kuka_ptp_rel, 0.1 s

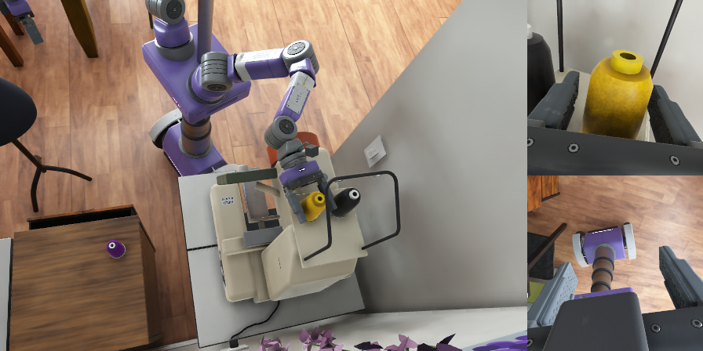R joints -8 25 8 68 -23 93 16, 484 -173 571, 0 0 -100, 0 -100 0, 94. L joints -31 -41 -57 96 -131 47 -102, 154 781 703, 20 98 -9, 98 -20 0, 76. Torso joints 364. Camera 531 816 1513, -36 -21 -91, -79 58 18

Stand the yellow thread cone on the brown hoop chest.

R: PTP_REL {A1 -0.04, A2 0.07, A3 0.00, A4 -0.08, A5 -0.02, A6 0.04, A7 0.03}
L: PTP_REL {A1 -0.13, A2 0.05, A3 -0.13, A4 -0.10, A5 0.00, A6 -0.02, A7 0.01}
